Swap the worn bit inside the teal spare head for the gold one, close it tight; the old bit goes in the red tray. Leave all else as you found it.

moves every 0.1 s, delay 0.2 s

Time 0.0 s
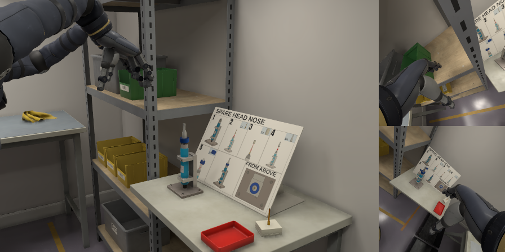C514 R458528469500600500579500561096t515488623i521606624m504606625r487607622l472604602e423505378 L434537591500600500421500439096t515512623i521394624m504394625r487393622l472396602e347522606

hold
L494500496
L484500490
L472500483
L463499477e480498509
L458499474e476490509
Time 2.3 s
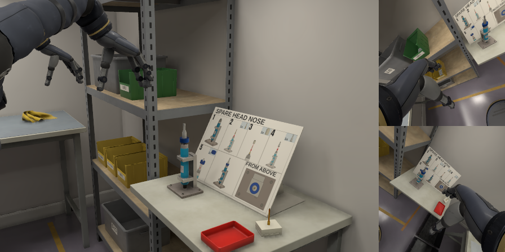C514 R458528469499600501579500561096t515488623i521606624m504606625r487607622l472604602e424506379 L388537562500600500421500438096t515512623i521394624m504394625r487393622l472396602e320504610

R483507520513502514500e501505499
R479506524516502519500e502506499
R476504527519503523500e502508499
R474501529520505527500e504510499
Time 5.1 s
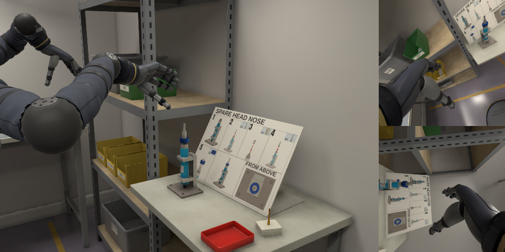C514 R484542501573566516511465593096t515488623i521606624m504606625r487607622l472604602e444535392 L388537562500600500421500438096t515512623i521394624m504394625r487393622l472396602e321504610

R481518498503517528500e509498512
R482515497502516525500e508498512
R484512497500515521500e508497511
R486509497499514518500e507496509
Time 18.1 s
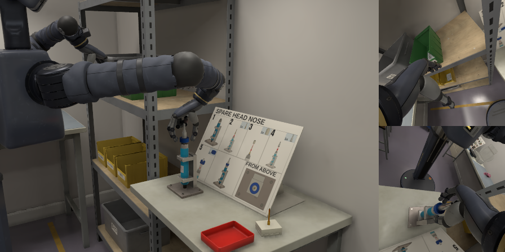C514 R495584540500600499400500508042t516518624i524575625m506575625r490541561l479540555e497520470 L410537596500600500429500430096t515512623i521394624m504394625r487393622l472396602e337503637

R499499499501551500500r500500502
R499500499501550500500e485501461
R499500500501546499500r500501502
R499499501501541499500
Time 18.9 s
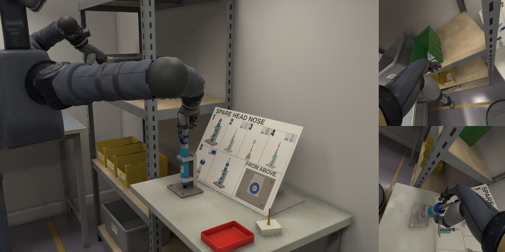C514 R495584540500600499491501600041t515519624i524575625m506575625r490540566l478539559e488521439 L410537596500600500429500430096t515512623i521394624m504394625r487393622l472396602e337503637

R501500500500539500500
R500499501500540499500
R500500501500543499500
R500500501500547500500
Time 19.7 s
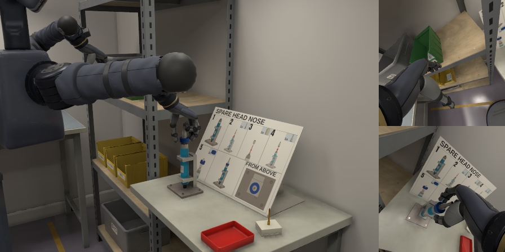C514 R495584540499600501591500541041t515519624i524575625m506575625r490540566l478539559e493518453 L410537596500600500429500429096t515512623i521394624m504394625r487393622l472396602e337504637

R499500500499532500500
R499500500499513500500
hold
hold
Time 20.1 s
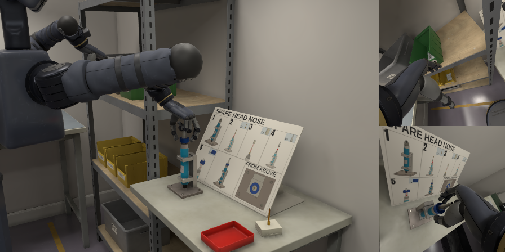C514 R495583540500600501598500480041t515519624i524575625m506575625r490540566l478539559e497515472 L410537596500600500429500429096t515512623i521394624m504394625r487393622l472396602e337503637

Rt500503500i500497500m500496500
Rt500505500i500496500m500495500
Ri500496500m500495500
Rt499504500i500496500m500495500
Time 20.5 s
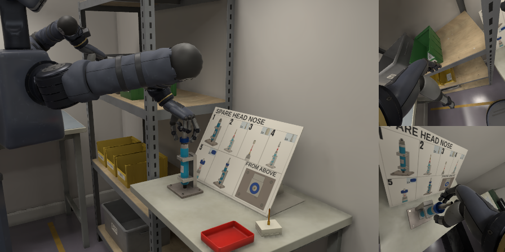C514 R495584540500600500597500475040t515520624i524574625m506574625r490540566l478539559e497515473 L410537596500600500429500430096t515512623i521394624m504394625r487393622l472396602e337504637

Rt499504500i500496500m500495500
Rt500504500i500496500m500497500
Rt500501500i499500500
Rt501506498i499498499m500496498r500500499
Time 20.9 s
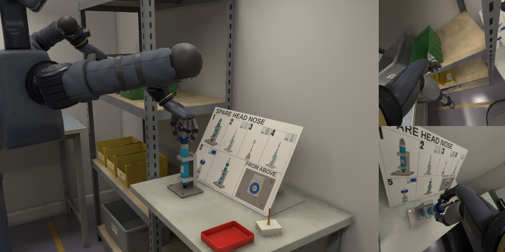C514 R495584540500600500597500475029t515525624i524569625m506568626r490540566l478539559e497515473 L410537596500600500429500430096t515512623i521394624m504394625r487393622l472396602e337504637

Rt501512497i499495499m500494498r500500497l501500497
Rt501514496i500493498m500492497
R500500500500497500500t501513497r500500497
R500500500500479500500m499492497r500500497l501500498
R500500500500458500500t502513497r500500497l500500498e495504456
R500500500501447500500i499494499r500500497l500500498
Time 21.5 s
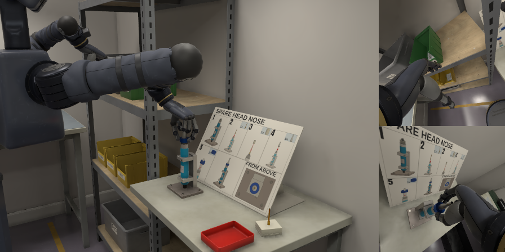C514 R495584540500600500597500477026t515526624i524568625m507567625r490540563l479539556e497515473 L410537596500600500429500430096t515512623i521394624m504394625r487393622l472396602e337504637

R500499500501444500500m500493498r500500497l500500498
R499500500500448500500
R499500500500452500500t500513497r500501497l500501498e483509459
R499500500501456501500
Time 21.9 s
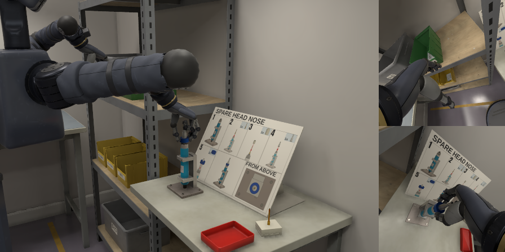C514 R495584540500600500589501546026t516526624i524568625m506566625r490540560l479539554e493519452 L410537596500600500429500430096t515512623i521394624m504394625r487393622l472396602e337503637

R499500500501459501500
R499500500501461500500t499513497r499501499l500501499
R499500500500462500500
R500500500500463500500
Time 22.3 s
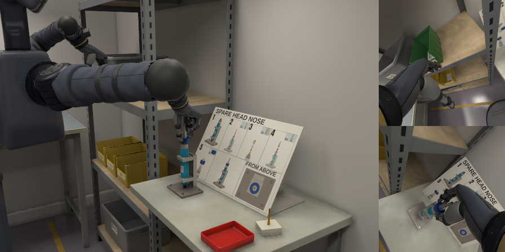C514 R495584540499600499542501591026t516527624i524568625m506567625r490541557l479540552e487523438 L410537596500600500429500430096t515512623i521394624m504394625r487393622l472396602e337504637

R500500501500464500500r500502499l500501500
R499500500501462500500e508510512
R499500500501456501500
R499500500500452501500
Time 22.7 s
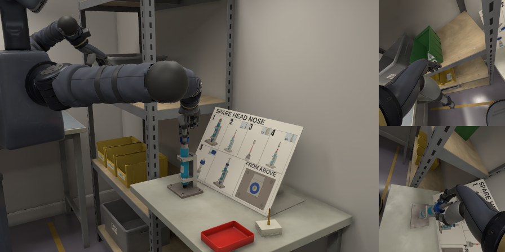C514 R495584540500600499488501599026t515526624i524567625m506567625r490542556l478541551e488523439 L410537596500600500429500429096t515512623i521394624m504394625r487393622l472396602e337504637

R499500501500448500500
R499500501500445500500
R499500500500443500500
R499500500500443500500e511499552
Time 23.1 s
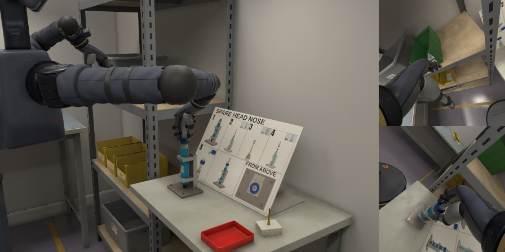C514 R495584540500600500428500569026t515526624i524567625m506567625r490543556l478542551e494526451 L410537596500600500429500429096t515512623i521394624m504394625r487393622l472396602e337504637

R499500500500444500500e507493550
R499500500500444500500
R499500500499443499500e501495543
R499500500499443499500e498486537
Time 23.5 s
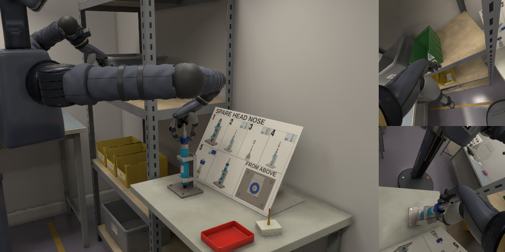C514 R495584540499600501400499493026t515526624i524567625m506566625r490543556l478542551e498526472 L410537596500600500429500429096t515512623i521394624m504394625r487393622l472396602e337503637

R499500500500443499500e496479529
R499500499500447499500t498514496m501495498e495477523
R500500499499467499500
R500500499499488499500
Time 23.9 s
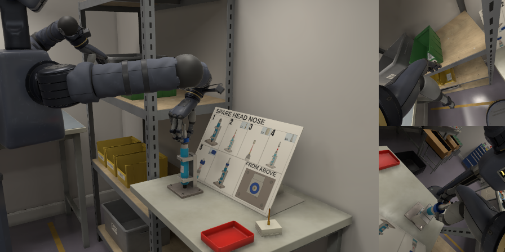C514 R495584540499600501439500421026t516526624i524567625m506565625r490543556l478542551e497521487 L410537596500600500429500429096t515512623i521394624m504394625r487393622l472396602e337504637

hold
hold
R500499499500502499500t498511498i499495499m500496499
R500499499500508499500t500504500i500498500m500499500
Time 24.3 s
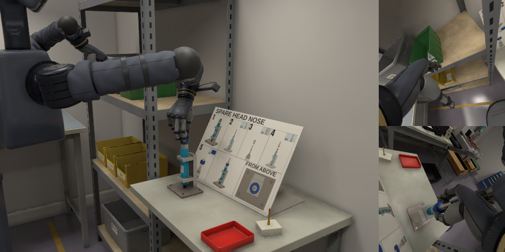C514 R495584540499600499465499406026t515526624i524567625m507566625r490543556l478542551e496517491 L410537596500600500429500430096t515512623i521394624m504394625r487393622l472396602e337504637

R500499499500524499500t500499500i500501500m500501500
R500500499500541499500t501498500i500502500m500502500e502502486
R501500499500549499500t501497500i500504500m500503500
R502500499500552499500t501497500i500505500m500504500
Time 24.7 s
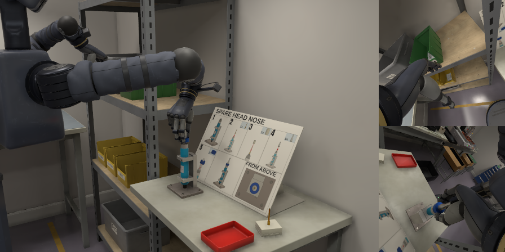C514 R495583540499600500450499413028t515524625i524568625m507567626r490543556l478542551e497518489 L410537596500600500429500430096t515512623i521394624m504394625r487393622l472396602e337504637

R501500499500552499500t500496500i500505500m500507500r500498503l501498503e501503466
R501500499500552499500r500499503l500499503
R501499499500552499500r500498506l500499504e497502457
R500499499500552500500r500499503l500499502
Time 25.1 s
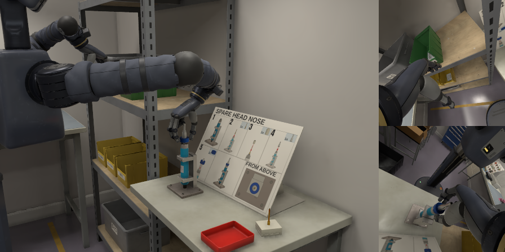C514 R495584540499600500405499470037t515521625i524573625m507571625r490543557l478541552e498520479 L410537596500600500429500430096t515512623i521394624m504394625r487393622l472396602e337504637

R500500499500552500500r500500502l500500502e491500453
R500500499500552499500r500500502l501498503
R500500500501551499500l501499504
R500500500501550499500r500500502e484501458
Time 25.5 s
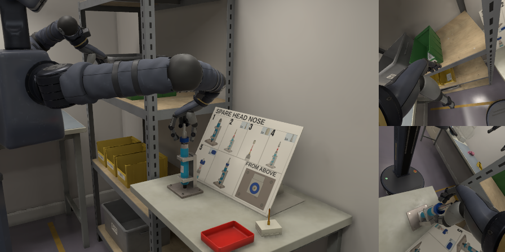C514 R495583540499600499406500535041t515519625i524574625m507575626r490541561l478540555e496521460 L410537596500600500429500430096t515512623i521394624m504394625r487393622l472396602e337503637

R500499500501547499500r500500502
R500499500501542500500r500500502
R499499500501539500500
R499500501500538500500r500499501
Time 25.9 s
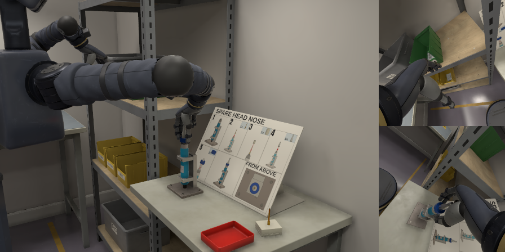C514 R495584540500600499463501593041t515519625i524574625m507575626r490541564l479539559e490521443 L410537596500600500429500430096t515512623i521394624m504394625r487393622l472396602e337504637

R499500501500537500500e497507493
R500500500500537499500
R500500499500539499500
R500499501500540499500e508493516
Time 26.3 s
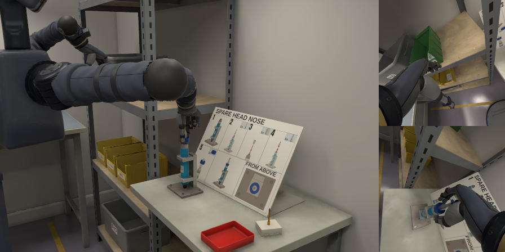C514 R495583540499600499518501598041t515519625i524574625m507575626r490540566l479539560e487523438 L410537596500600500429500430096t515512623i521394624m504394625r487393622l472396602e337503637

R500499501500543500500
R501500501500547500500e515486538
R501500501499550500500
R500500501499551499500
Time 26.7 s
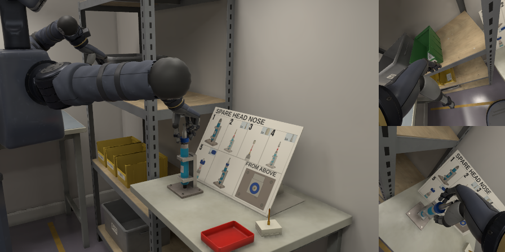C514 R495583540499600500571500571041t515519625i524574625m507575626r490540566l479539559e490521443 L410537596500600500429500429096t515512623i521394624m504394625r487393622l472396602e337503637

R500500500499552500500e512488559
R500500500499549500500
R500499500498532500500
R499500499498513500500
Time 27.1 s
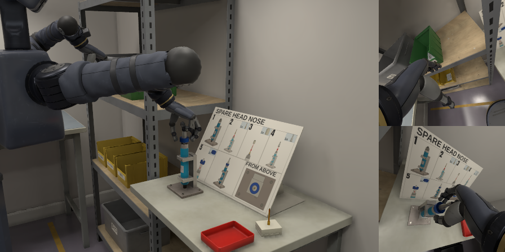C514 R495583540499600501600501504041t515519625i524574625m507575626r490540566l479539559e496516464 L410537596500600500429500429096t515512623i521394624m504394625r487393622l472396602e337504637

hold
hold
R500500500t500505500i500497500m499496500
Rt500506500i500495500m499494500
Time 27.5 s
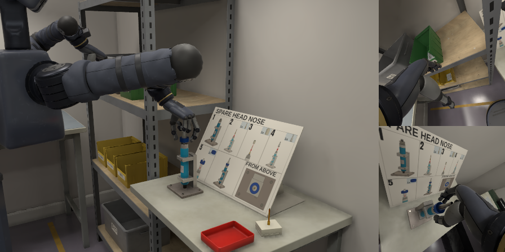C514 R495583540500600500597500475041t515519625i524574625m507575626r490540566l479539559e497515473 L410537596500600500429500430096t515512623i521394624m504394625r487393622l472396602e337504637

Rt500506500
Rt500505500i500495500m500495500
Rt500505500i500495500m500495500
Rt500502500i500495500m500494500
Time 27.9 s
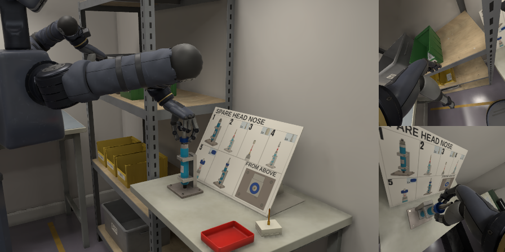C514 R495583540500600500597500475031t515524625i524570625m506570626r490540566l479539559e497515473 L410537596500600500429500430096t515512623i521394624m504394625r487393622l472396602e337504637

Rt500504499i499499500m500498499
Rt500510497i499497499m500497498r500500498l500500498
Rt501516496i499494498m500494497r500500497l501500497
Rt501515496i499493498r500500497
R500500500500497500500t501515496i499492498m500492497r500500497l501501497
R500500500500479500500r500500497
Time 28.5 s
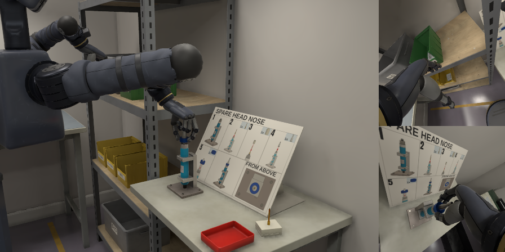C514 R495583540500600500597500475026t515527624i524568626m506568625r490540564l479539558e497515473 L410537596500600500429500429096t515512623i521394624m504394625r487393622l472396602e337504637

R500500500501458500500r500500497l500500498e494503456
R500500499501447501500r500500497l500500498
R500500499500444500500
R500500500500447500500r500501498l500501498e483513448
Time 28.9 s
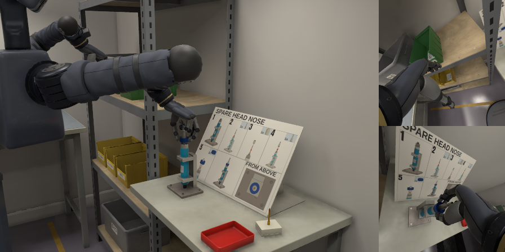C514 R495583540500600500600500506025t515527624i524567625m506567625r490540560l479540555e496516464 L410537596500600500429500430096t515512623i521394624m504394625r487393622l472396602e337504637

R500500500501452500500
R499500500501456501500
R499500500501459501500m500493498r499501498l500501499
R499500500501462500500
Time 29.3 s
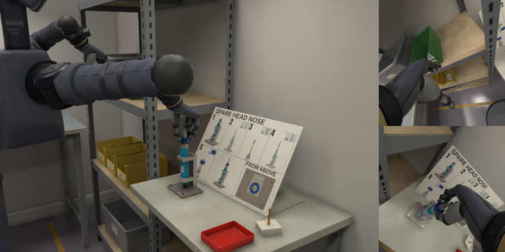C514 R495583540500600499573501568025t516527624i524567625m506567625r490540558l479540553e490521443 L410537596500600500429500430096t515512623i521394624m504394625r487393622l472396602e337503637

R499500500501463500500
R500500500500462500500r500502499l500501499
R500500501500462500500
R499500501500461500500e509506515
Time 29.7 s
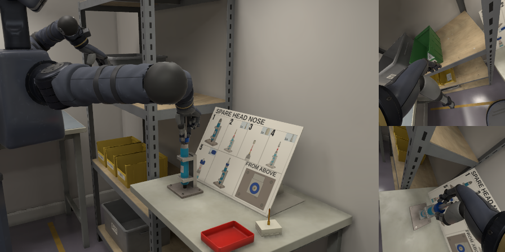C514 R495583540500600500515500599025t515527624i524567625m506567625r490541556l478541551e487524437 L410537596500600500429500429096t515512623i521394624m504394625r487393622l472396602e337503637

R499500500500457500500e512511522
R499500500500453501500
R499500500500449501500
R499500500501445500500
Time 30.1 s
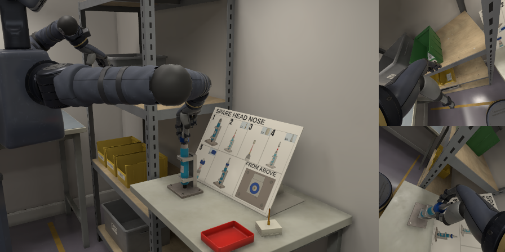C514 R495583540500600499458501591025t515527624i524567625m506567625r490543556l478542551e490526443 L410537596500600500429500429096t515512623i521394624m504394625r487393622l472396602e337503637

R499500500501443500500e514500550
R499500500500443500500
R499500500499444500500e507493551
R499500500499444500500
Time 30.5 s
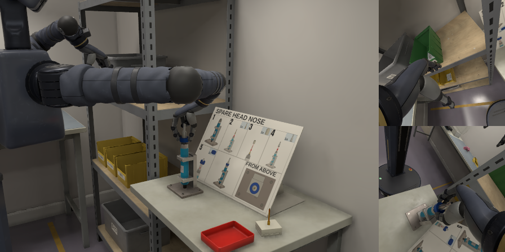C514 R495583540500600501406499533025t515527624i524567625m506567625r490543556l478542551e497527461 L410537596500600500429500429096t515512623i521394624m504394625r487393622l472396602e337503637

R499500500500443499500e501493543
R499500500500443499500e498486536
R499500500500444499500e496478531
R499500499499448499500e495477523
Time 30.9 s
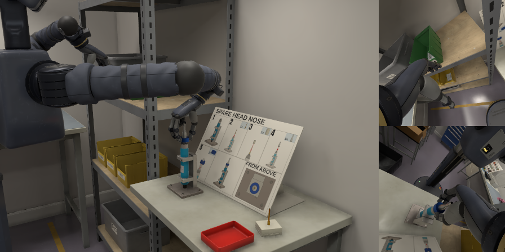C514 R495583540499600501412499452025t516526625i524566625m506566625r490543556l478542551e498525481 L410537596500600500429500429096t515512623i521394624m504394625r487393622l472396602e337503637

R500500499499466499500
R500500499
hold
hold
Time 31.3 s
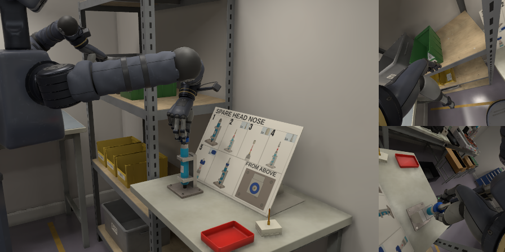C514 R495583540499600500463499407025t517526625i524567625m506566625r490543556l478542551e496518490 L410537596500600500429500430096t515512623i521394624m504394625r487393622l472396602e337504637

R500500499500502499500t498512497i499495499m500496499
R500499499500508499500t499504499i500498499m500499499
R500500499500525498500t500499500i500501500m500501500
R500500499500541498500t501498500i500502500m500502500e502503486
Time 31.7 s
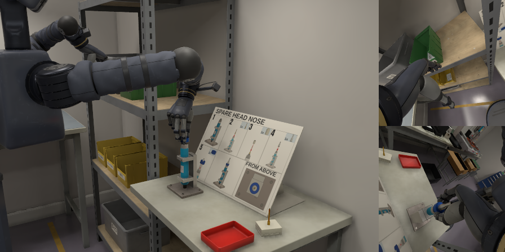C514 R495583540498600499464499407025t517526625i524567625m506566625r490543556l478542551e496518491 L410537596500600500429500430096t515512623i521394624m504394625r487393622l472396602e337504637

R500500499500549499500t501497500i500503500m500503500
R501500499500551500500t501497500i500504500m500505500e502503472
R501500499500552500500t500495500i500506500m500506500r500498504l500498503
R501500499500552499500t499496500i499504500m500505500r500499504l501497505e499501460
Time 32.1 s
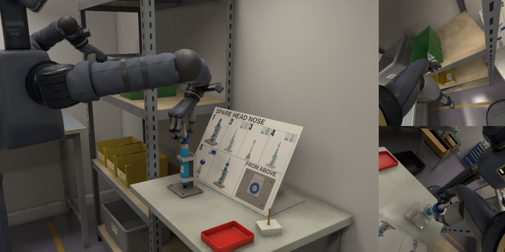C514 R495583540500600499423499436031t516523625i525569625m506568625r490543556l478542551e497519485 L410537596500600500429500430096t515512623i521394624m504394625r487393622l472396602e337504637

R501500499500552499500t499498500r500498507l501497505
R501499499500552499500t499500500r500500504l501499504
R500500499500552499500r500500503l500500504e491501452
R500500499501552499500r500500502
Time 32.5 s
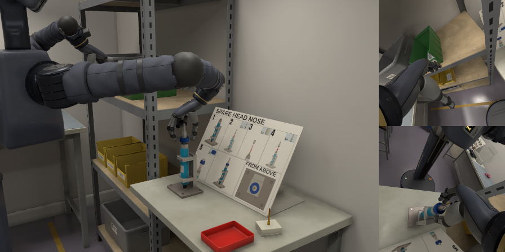C514 R495583540499600499400500507041t516518625i524574625m506574625r490541560l478539555e497520470 L410537596500600500429500430096t515512623i521394624m504394625r487393622l472396602e337504637

R500500499501552499500r500500502
R500500499501551500500e484501459
R500499500501546500500r500500502
R500499501501542499500r500499501
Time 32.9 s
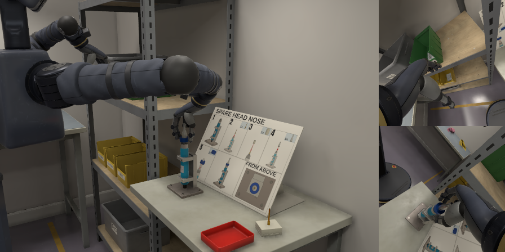C514 R495583540500600499433501575041t516519625i524574625m506575625r490541564l478539559e493522450 L410537596500600500429500430096t515512623i521394624m504394625r487393622l472396602e337503637

R499499501500539499500r500499501
R499500500500537500500
R499500500500537500500e496505491
R499500500500538500500
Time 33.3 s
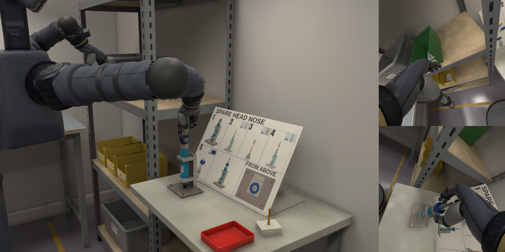C514 R495583540500600499491501600041t516519625i524574625m506575625r490540566l478539559e488522439 L410537596500600500429500430096t515512623i521394624m504394625r487393622l472396602e337504637

R500500500500539500500
R501499501500540499500
R501499501500543499500
R500500501500547500500
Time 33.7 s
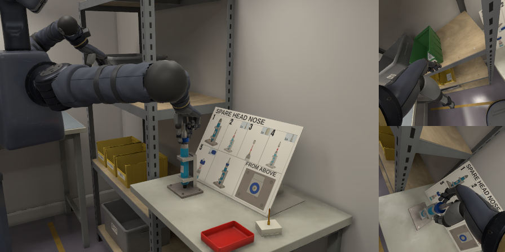C514 R495583540499600499546501589041t516519625i524574625m506575625r490540566l478539559e488523438 L410537596500600500429500430096t515512623i521394624m504394625r487393622l472396602e337504637

R500500501499550500500
R500500501499551499500e517485555
R500500500499551499500
R500500500499549500500e508491554
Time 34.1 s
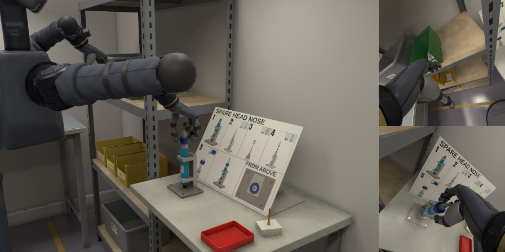C514 R495583540499600500591501541041t515519625i524574625m506575625r490540566l478539559e493519452 L410537596500600500429500430096t515512623i521394624m504394625r487393622l472396602e337504637

R499501500499533500500
hold
hold
R500500498499500501500
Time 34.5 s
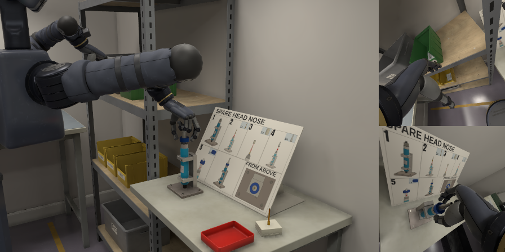C514 R495583540500600501597500477041t516519625i524574625m506575625r490540566l478539559e497515472 L410537596500600500429500429096t515512623i521394624m504394625r487393622l472396602e337503637

hold
Rt499504500i500497500m500497500
Rt499506500i500495500m500495500
Rt500506500
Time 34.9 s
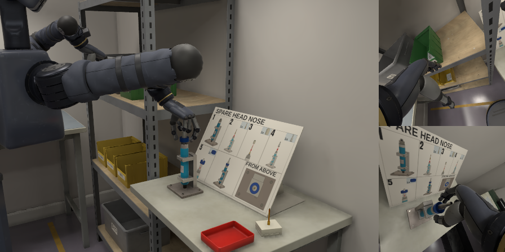C514 R495583540500600500597500475041t516519625i524574625m506575625r490540566l478539559e497515473 L410537596500600500429500430096t515512623i521394624m504394625r487393622l472396602e337503637

Rt500505500i500495500m500495500
Rt500505500i500495500m500495500
Rt500500499i500495500m500495500
Rt500503499i500499500m500499500
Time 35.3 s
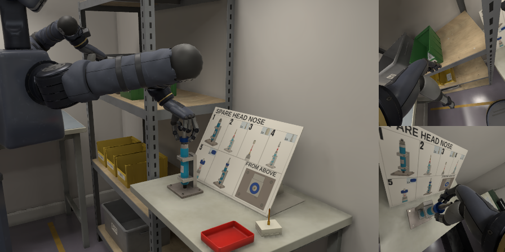C514 R495583540500600500597500475030t515525625i524569625m506569625r490540566l478539559e497515473 L410537596500600500429500430096t515512623i521394624m504394625r487393622l472396602e337503637

Rt501509498i499497499m500498499r500500499l501500499
Rt501516497i499495499m500496498r500500497l501500497
Rt502517496i499493498m500494497
R500500500500498500500i499492498m500493498r500500497
R501500500500479500500t502511497i499494498m500495498r500500497l501501498
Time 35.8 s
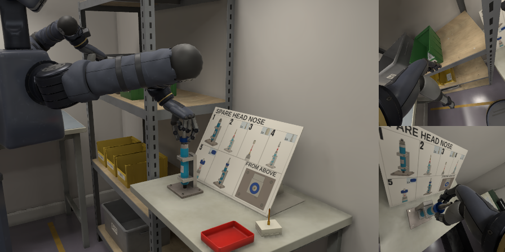C514 R495583540500600500597500475027t514526624i524568626m506568625r490540564l479539557e497515473 L410537596500600500429500429096t515512623i521394624m504394625r487393622l472396602e337503637

R501500500500458500500l501501498
R500500500501447500500r500500497l500500498e489508443
R499500500501444501500m500496499r500500497l500500498
R499499501501447500500t501513497i500493499l500500498
